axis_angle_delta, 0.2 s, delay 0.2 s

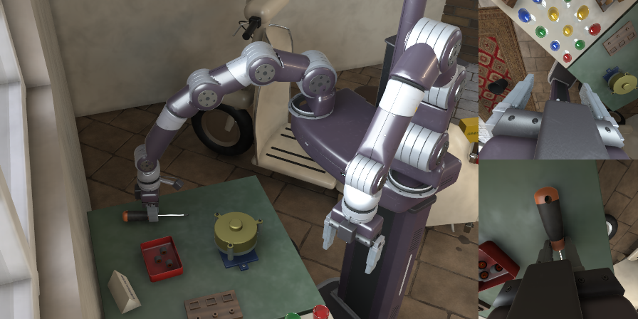R 503 -374 20, 0 0 -100, -50 -87 0, 26. L 336 269 337, 1 0 -100, 28 -96 1, 94. Base. Camera 979 790 1246, -44 -64 -63, -83 56 0

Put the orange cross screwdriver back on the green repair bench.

right position: 0.0 0.0 0.0; rotation: 0.49 0.86 0.17 0.1; gripper: 3.8
left position: 0.0 0.0 0.0
base: 0.0 0.0 0.0
